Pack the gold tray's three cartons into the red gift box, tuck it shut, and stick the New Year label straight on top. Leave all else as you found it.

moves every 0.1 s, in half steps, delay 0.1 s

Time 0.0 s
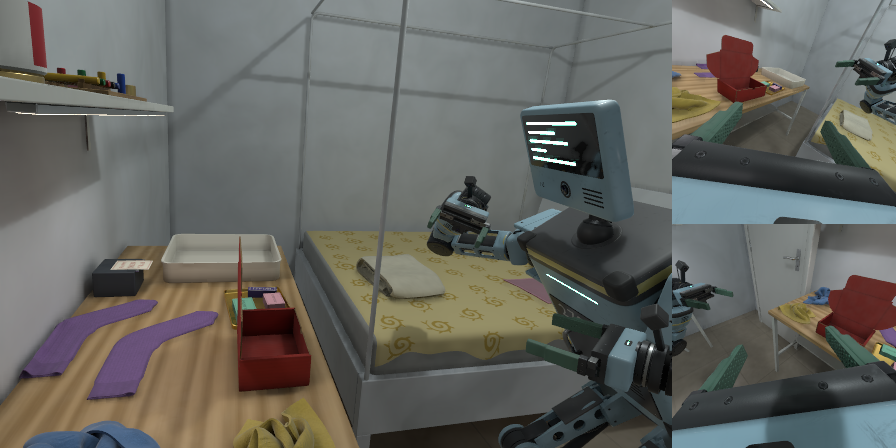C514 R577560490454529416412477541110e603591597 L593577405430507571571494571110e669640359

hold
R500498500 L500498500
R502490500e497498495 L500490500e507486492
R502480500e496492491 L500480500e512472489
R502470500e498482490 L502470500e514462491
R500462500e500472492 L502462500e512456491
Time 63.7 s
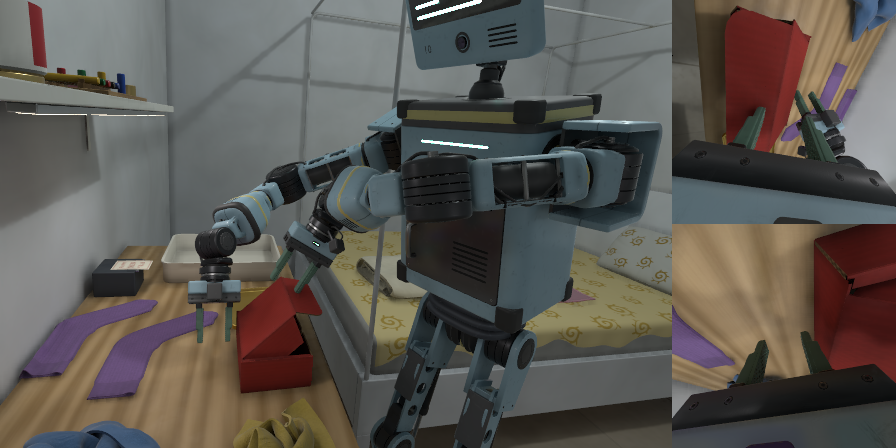C514 R446621451512588455596500527046e469544542 L481588459451586488416450478052e540521399

R518500498500498500500 L506512499
R512500497 L500514498
R504500499 L500516498
L500516498
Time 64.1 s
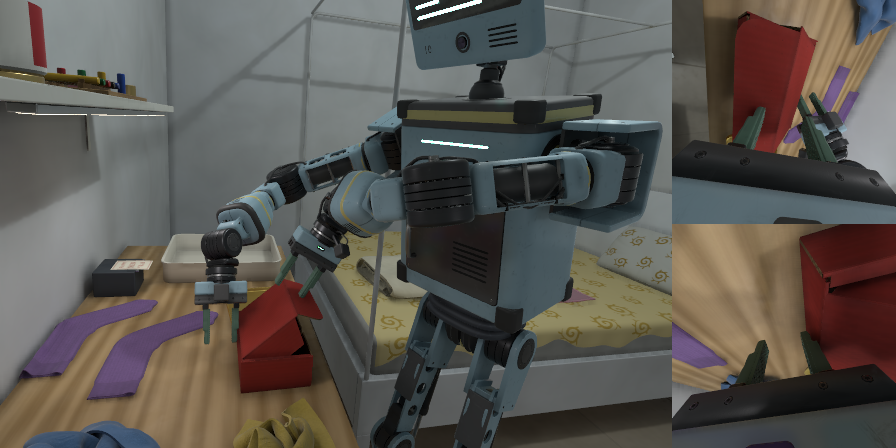C514 R449621451512588455596501528046e469544542 L482590459452587487416450478052e540523399

L498516498500500500492e499502504
L500516498
L500516500
L498518498
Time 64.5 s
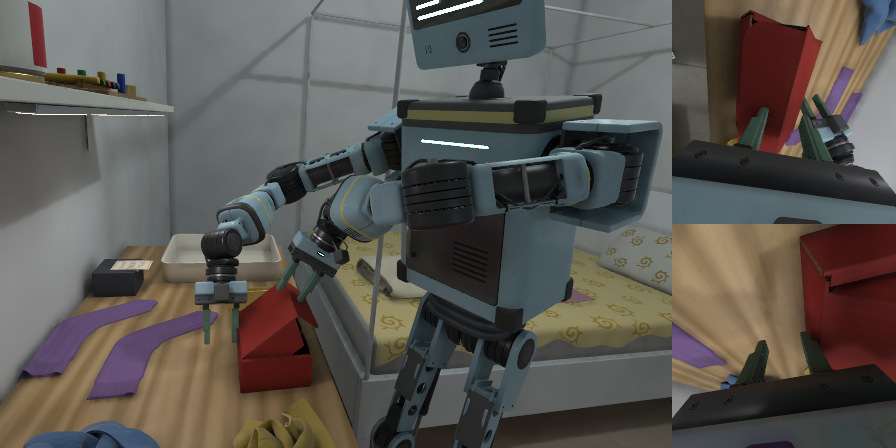C514 R449621451513588455596501528046e469544542 L483593459452587488416450478044e540524399

L493516497500498500494
L493514497498498502500
L494514499499500504500
L493514497497500507500
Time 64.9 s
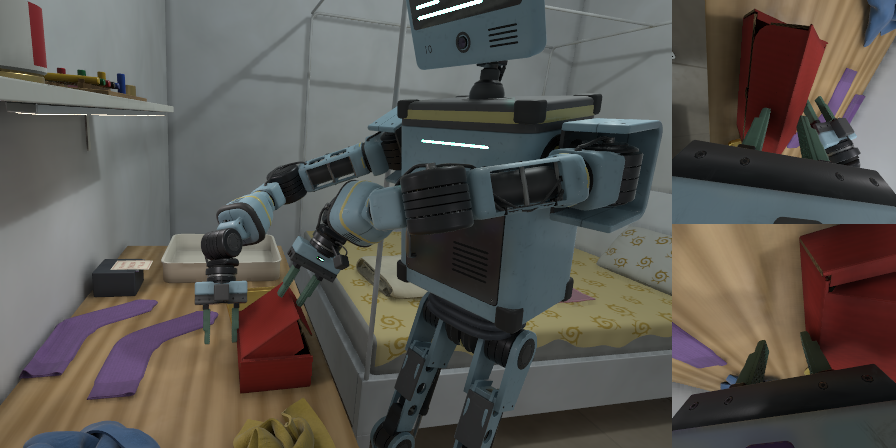C514 R449621451513588455596500528046e469544542 L483596459452587487416450477039e540525400

L489512498497500507493
L491512498499500506500
L491512498499500506500
hold
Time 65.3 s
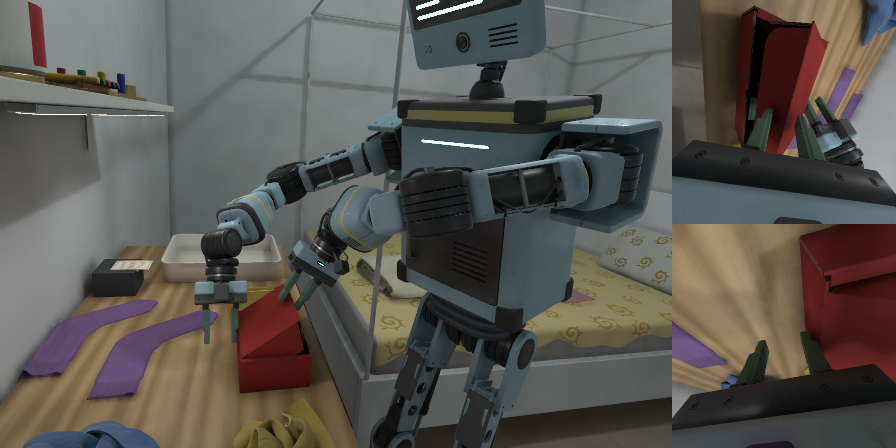C514 R448621451513588455596501528045e469544542 L482599459449585487418447478032e540527400

L493502497499500504500
L493500497
hold
L495502497
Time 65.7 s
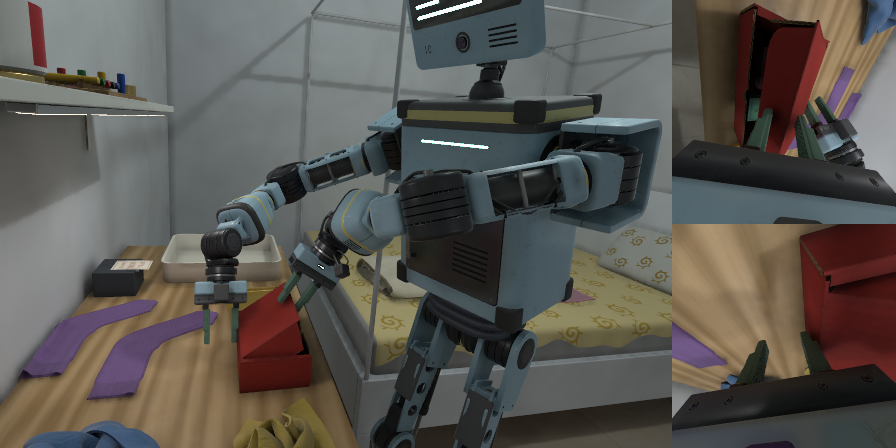C514 R448621451513588455596501528045e469544542 L482599459448584486419446478032e540527400

L495508497499500504500
L495516497498502509500
L498520498498502511500
L502520500498500509500
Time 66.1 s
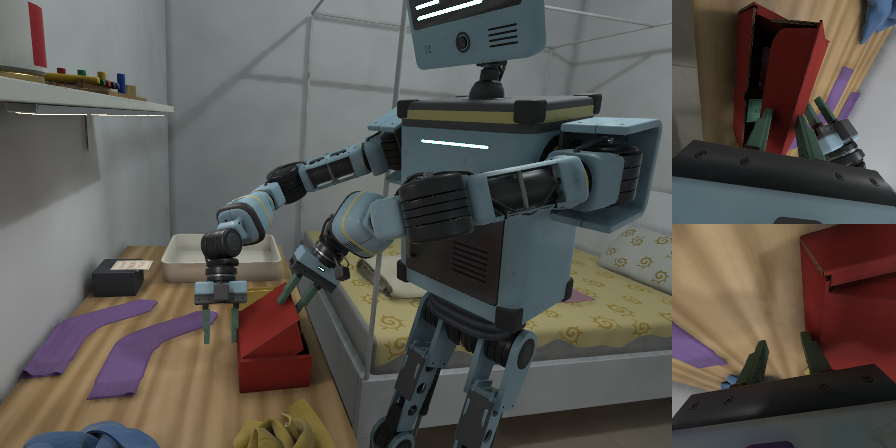C514 R448621451512588455596501528045e469544542 L482601459445582486421443479033e541529400

L502520500497500507500
L502520500497500507500
L502520498500500502500
L502518498501500496500
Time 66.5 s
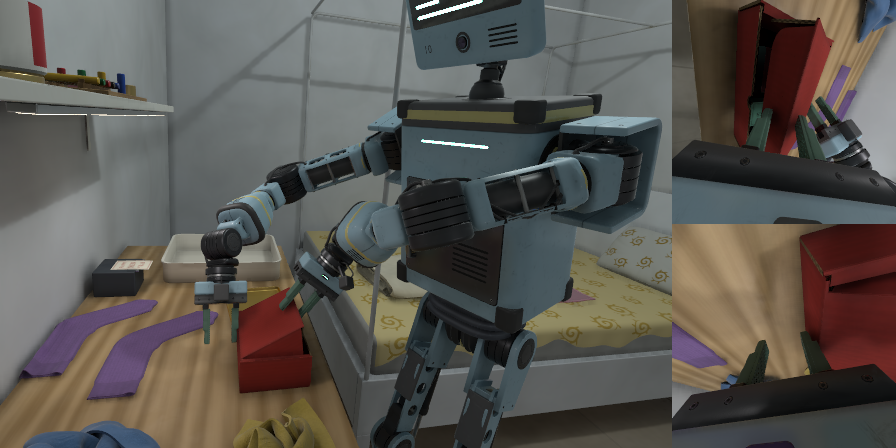C514 R448621451513588455596500528045e469544542 L483605459440579485424438480034e541532401

L502512498502500483500
L502508498506500472500
L502504498509500467500
L502506500509500465508e495490505
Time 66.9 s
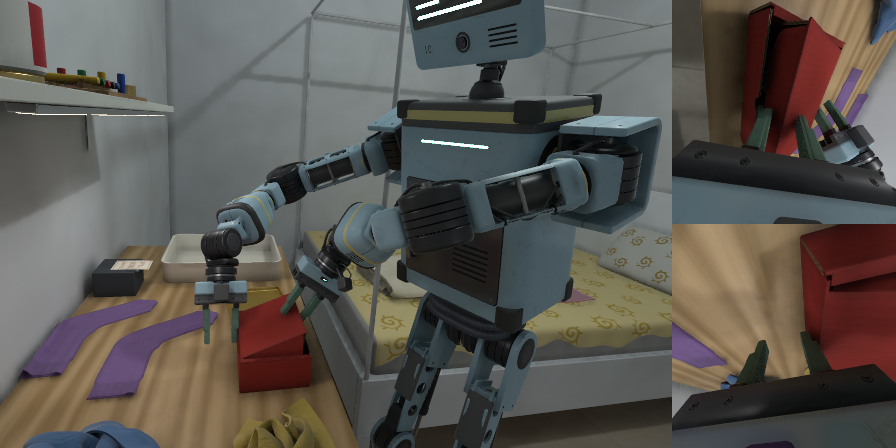C514 R448621451513588455596501528046e469544542 L484606459452587488416451479034e541531401

L504508501508500470500
L509510502505500478510
L515518505
L515522505
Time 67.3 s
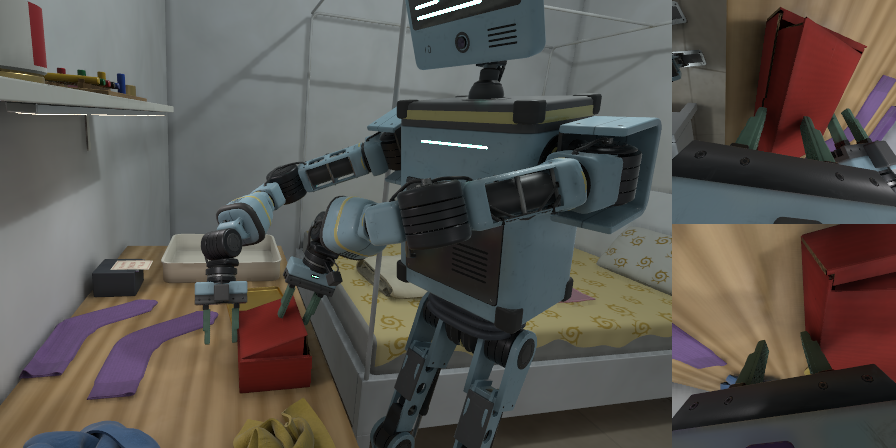C514 R449621451513588455596500528046e469544542 L486608459469595492408468477052e541531402

L513526505
L509524502500500502500
L505520503499500504500
L502520502
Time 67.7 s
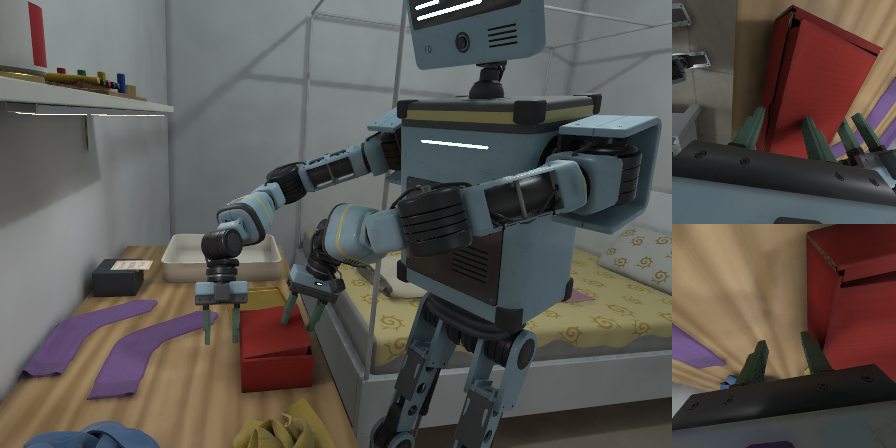C514 R449621451513588455596500528046e469544542 L488613460468594492409467477052e541534402

L502518502500500502500
L502516502
L500512500
L500506500
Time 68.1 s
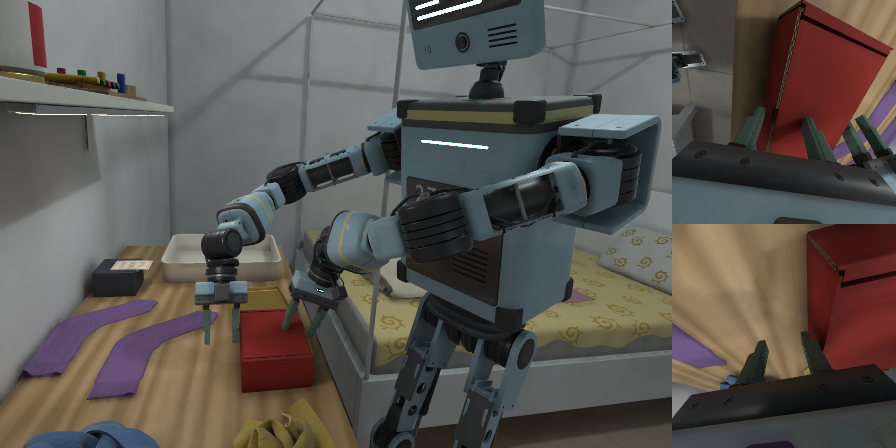C514 R449621451513588455596500528046e469544542 L488616460466594492409465477052e542536402

hold
hold
R495476507 L503478497
R489452515 L505454495502500498460
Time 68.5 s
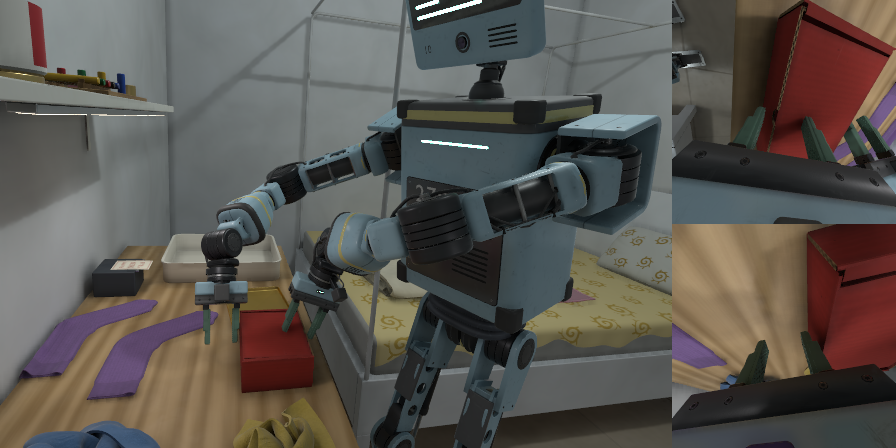C514 R449620451513588455596500528046e469544543 L488615460467594492409466477052e542535402

R484436522 L499440488506498499460e500460473
R486440530500500502490 L494444481514498497460
R479446552503502512500 L476454464528496496471
R472460578507506521500 L463470453542496495500
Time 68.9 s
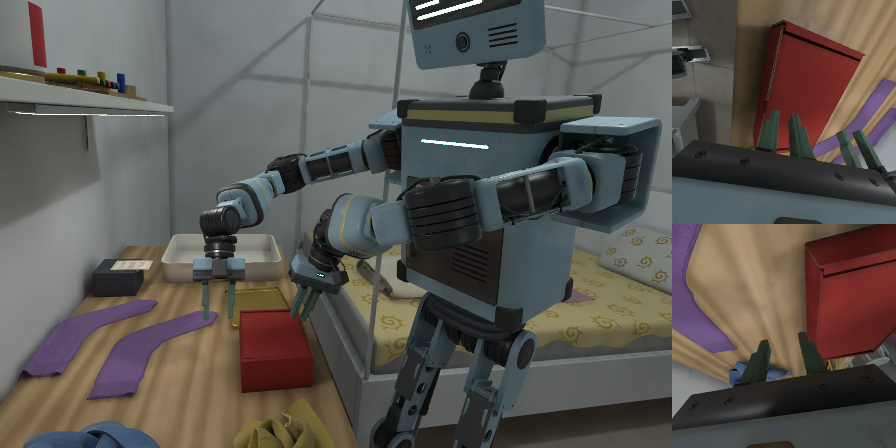C514 R444607459509589455596504527036e469536552 L486603456468595502409470472001e544529393

R465466602509508531500e517454588 L455476444550494493500
R460472617510508537500e529452594 L455476442552494493500
R455478622510508537500 L455476444550494495500
R447482620510508535500 L453472447548494496500
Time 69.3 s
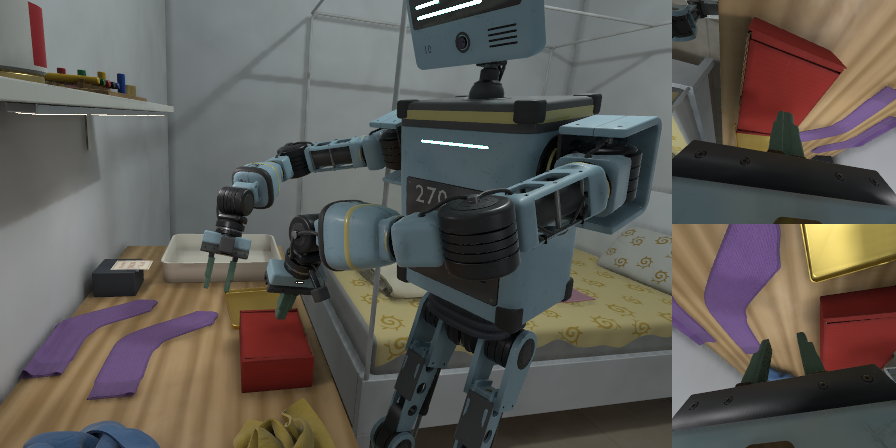C514 R435600482483591462594527522036e475527572 L477597443472589535409487459000e553534379

R437492614511508530500 L463480453542496497500
R427494606508506527500 L471484463533496499500
R420502600507506523500 L484492481518498498500
R416508594507506521500
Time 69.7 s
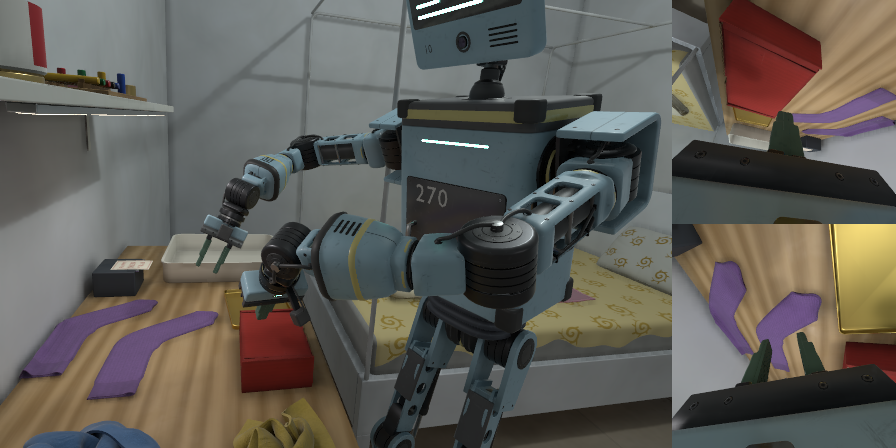C514 R420599506462587468587545520036e482523583 L470594435472579555411500455000e557540378

R411512587504504520500 L500500502
R408514584504504518500 L500500500500500500500
R406514582505504515500
R407516580505504515500 L500502500
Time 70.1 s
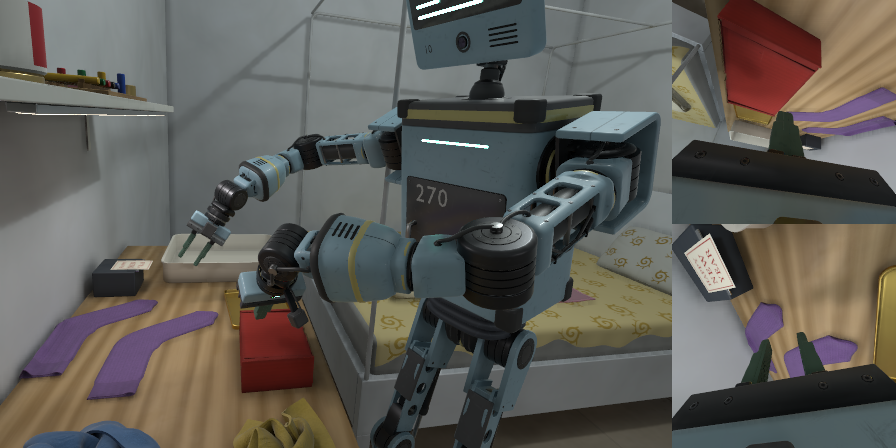C514 R400602524451583473581555519036e482524584 L470593436473579556410500456000e557540378

R407516580504504518500e485512479
R412514577503504516500e482514473
R429508561503504514500
R450508544502502510500
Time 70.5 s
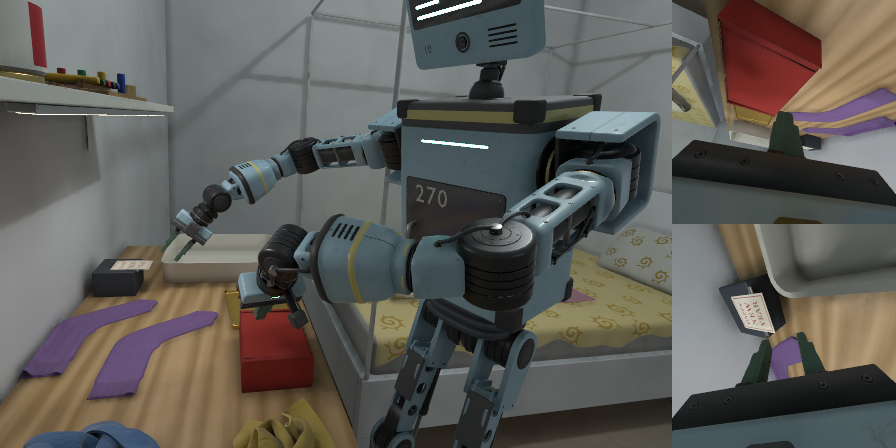C514 R382605540441577476575563519036e479527579 L470594436473579555410500456000e557540378

R472504523
hold
hold
hold
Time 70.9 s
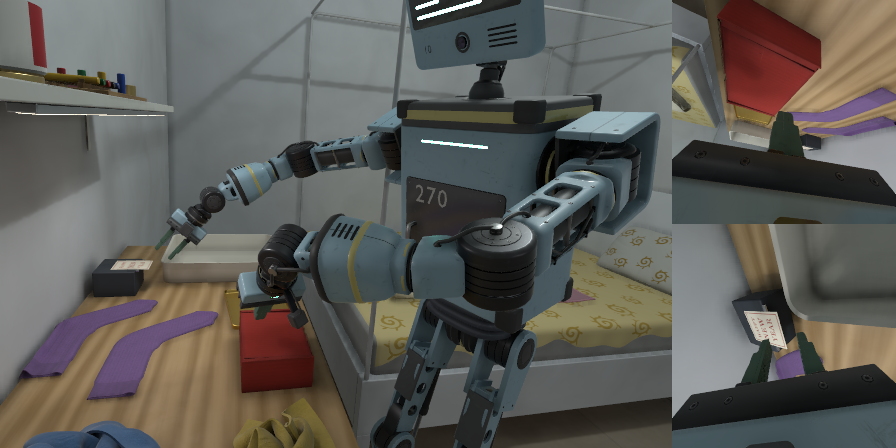C514 R379605543440576477574564519036e478529577 L470594436473579555410500456000e557540378

L500500500
hold
hold
R502500498
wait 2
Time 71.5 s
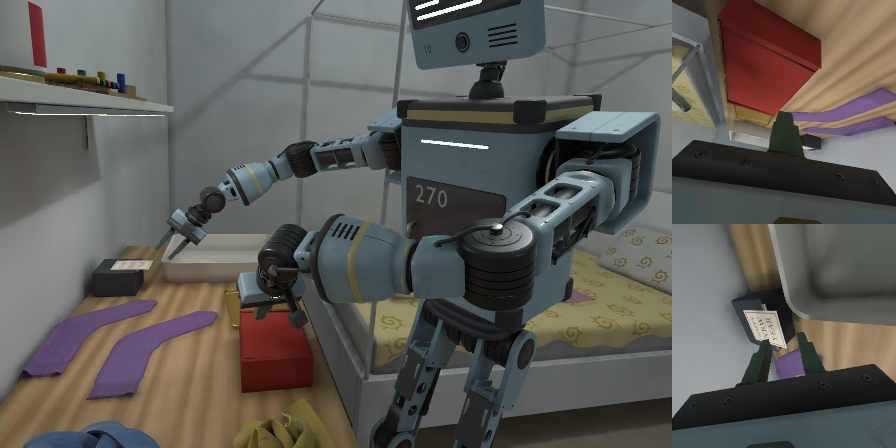C514 R379605542440576477574564519036e478529577 L470594436473579555410500456000e557540378

hold
R486516493
R475532487
R467540483
R466536485502498502500
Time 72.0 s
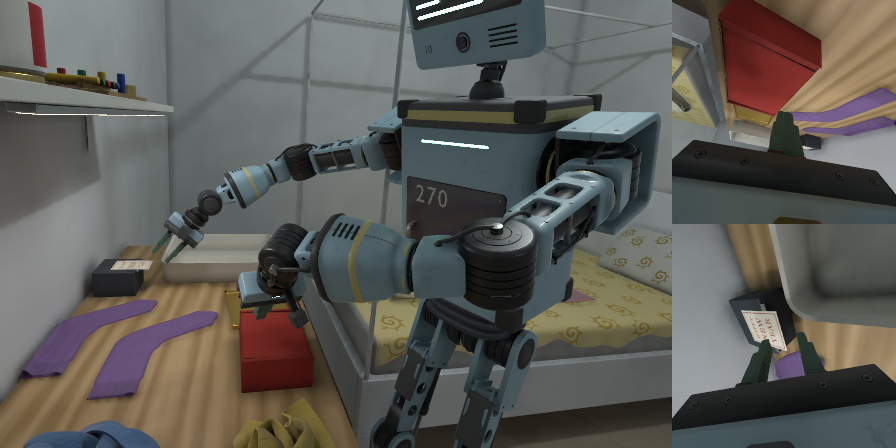C514 R375610540440576477574564519036e475534569 L470594436473579555410500456000e557540378

R470526484
R471514490
R471502490
R476500491500500500493
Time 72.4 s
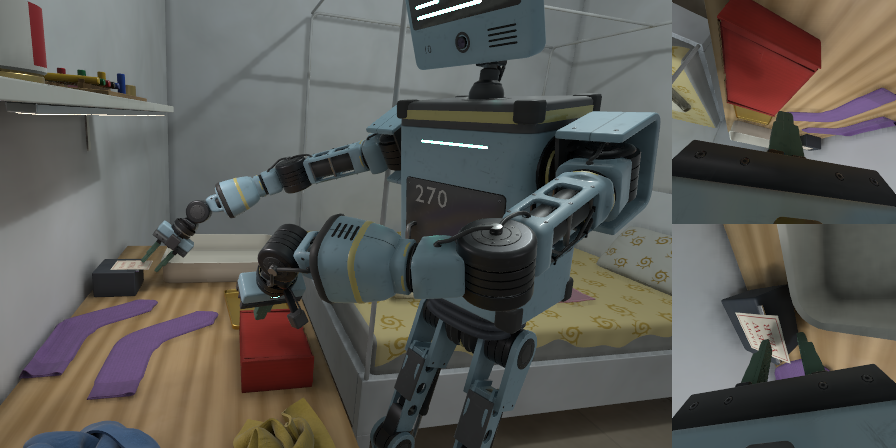C514 R369615538440576477574564520036e471541557 L470594436473579555410500456000e557540378

R486492493
R496486499
R498480502500502500493
R500482502
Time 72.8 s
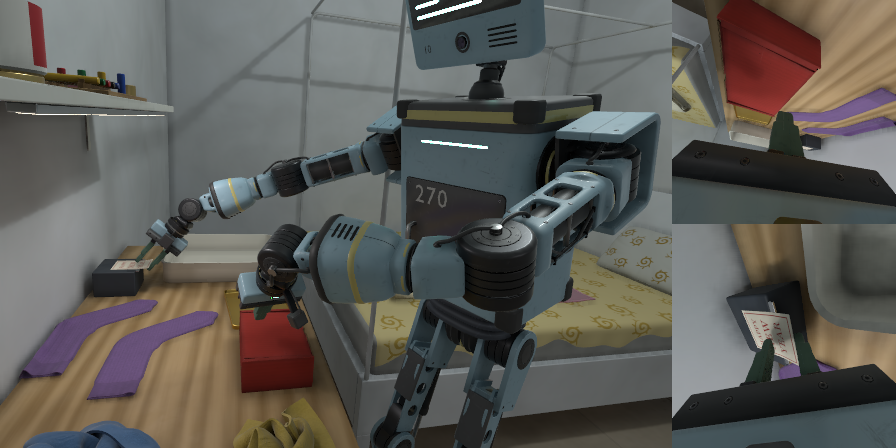C514 R366612536440576476574564520023e470540555 L470594436473579555410500456000e557540378

R500488498500500500493
hold
R500500500500500500497
R500500502500500500494
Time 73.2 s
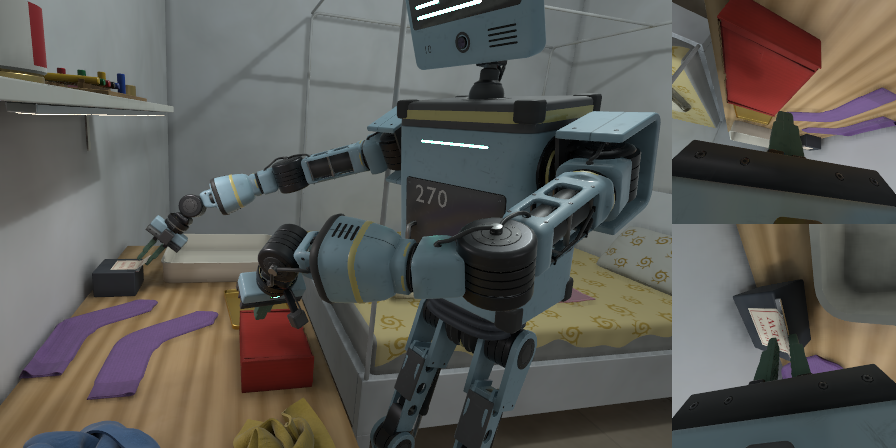C514 R366610536440576477574564520012e471539556 L470594436473579555410500456000e557540378

R500500502500500500495
R500502500500500500497
R500500500500500500497
R500500500
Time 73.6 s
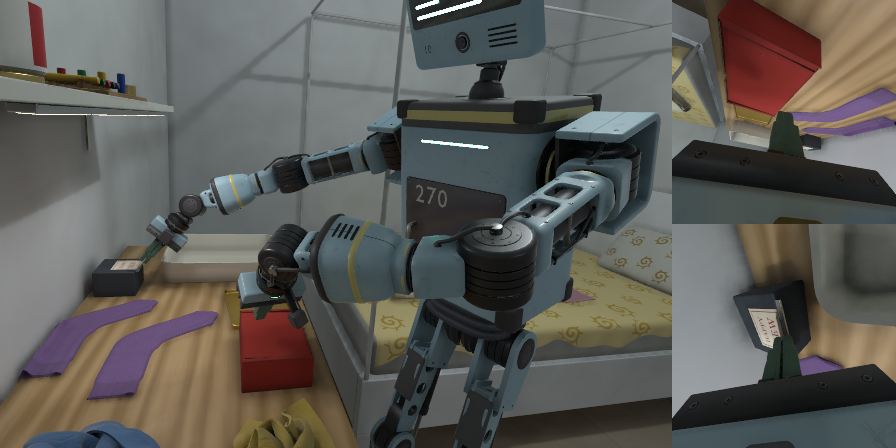C514 R366610536440576477574564520000e471539556 L470594436473579555410500456000e557540378

hold
hold
hold
R498486498
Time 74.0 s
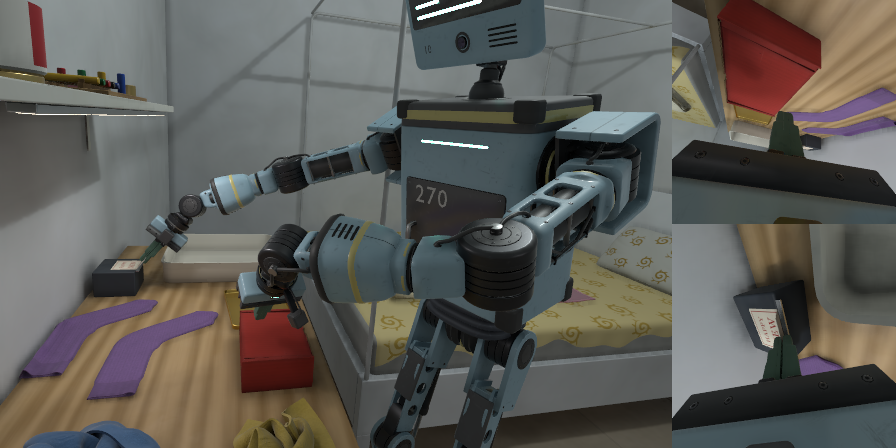C514 R366610536440576477574564520000e471539556 L470594436473579555410500456000e557540378

R495470497
R493458497
R495458497
R500452500e502466528
